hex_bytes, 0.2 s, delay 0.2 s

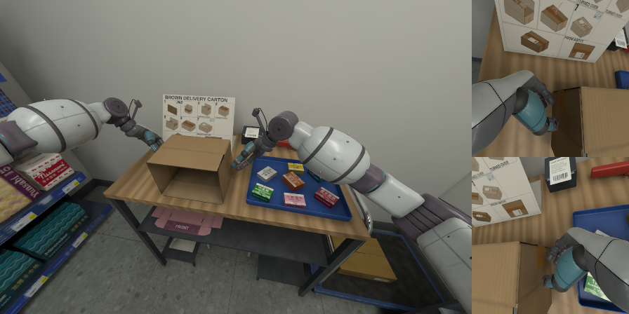R 3 430 502, -76 58 -29, 23 66 71, 37, tips 22 29 153, 30 86 154, 6 86 154. L -325 430 565, 60 58 -55, -3 -67 -74, 36, tips 22 -30 153, 30 -86 155, 6 -87 154. Base. Camera 535, 0 61 79, 100 0 0

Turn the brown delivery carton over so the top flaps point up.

7FE7D57F86B58306B4B1B8008008008008008008008008008058257F994D834950B19800800800800800800800800800800800800
